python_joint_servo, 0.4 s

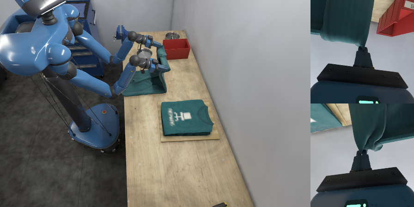R joints -10 31 119 -10 -85 5, 683 -147 1145, 91 -1 -41, 1 100 0, 4. L joints -13 32 117 -11 -84 6, 689 120 1146, 91 -1 -41, 1 100 0, 2. Torso joints 606. Base. Camera 453 -1028 1991, 11 57 -81, 99 -15 3
right.servo_j([-0.175, 0.543, 2.079, -0.173, -1.486, 0.094])
right.gripper.move(0.004)
left.servo_j([-0.224, 0.563, 2.042, -0.195, -1.474, 0.108])
left.gripper.move(0.002)
torso.move(0.606)
base.move(0.000, 0.000, 0.000)

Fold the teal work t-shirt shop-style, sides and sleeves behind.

right.servo_j([-0.174, 0.545, 2.066, -0.174, -1.478, 0.095])
right.gripper.move(0.000)
left.servo_j([-0.222, 0.565, 2.029, -0.194, -1.467, 0.108])
left.gripper.move(0.004)
base.move(-0.070, 0.000, -0.001)
